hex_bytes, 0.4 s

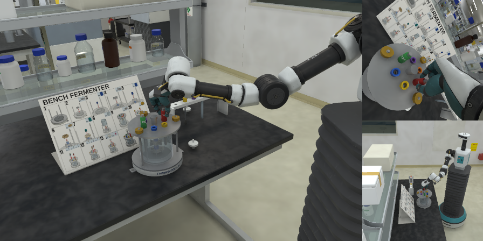R -87 508 1038, 13 97 18, -81 0 58, 9, tips 15 29 124, 16 62 126, 7 45 63, -10 43 56, -22 42 51. Base. Camera 710, -2 46 89, 100 4 0

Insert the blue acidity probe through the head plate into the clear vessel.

7CB7F472E800800800CCC8007BD8027FF8628037F37F487C80C7E78437FF7F1831800800800
